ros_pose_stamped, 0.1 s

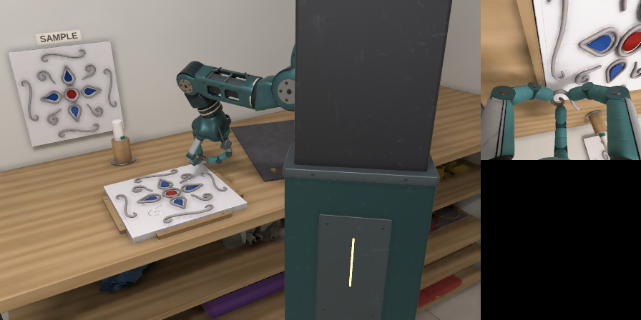R 224 394 52, 13 34 -93, -20 93 31, 27, tips 0 -22 136, 19 11 136, -18 11 136. Base. Camera -808 30 538, 89 22 -41, 22 -97 -4
pose: {position: {x: 0.2237, y: 0.3936, z: 0.0525}, orientation: {x: -0.091, y: 0.979, z: 0.164, w: 0.079}}
gripper: {position: 0.0268}
thumb: {thumb_x: 0.0000, thumb_y: -0.0222, thumb_z: 0.1359}
index: {index_x: 0.0188, index_y: 0.0109, index_z: 0.1362}
middle: {middle_x: -0.0183, middle_y: 0.0106, middle_z: 0.1362}
base: {forward: 0.0000, left: 0.0000, turn_left: 0.000}

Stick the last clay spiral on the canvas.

pose: {position: {x: 0.1754, y: 0.4099, z: 0.0569}, orientation: {x: 0.101, y: 0.968, z: 0.227, w: 0.027}}
gripper: {position: 0.0118}
thumb: {thumb_x: 0.0000, thumb_y: -0.0203, thumb_z: 0.1347}
index: {index_x: 0.0158, index_y: 0.0069, index_z: 0.1332}
middle: {middle_x: -0.0153, middle_y: 0.0076, middle_z: 0.1341}
base: {forward: -0.0002, left: 0.0000, turn_left: 0.000}
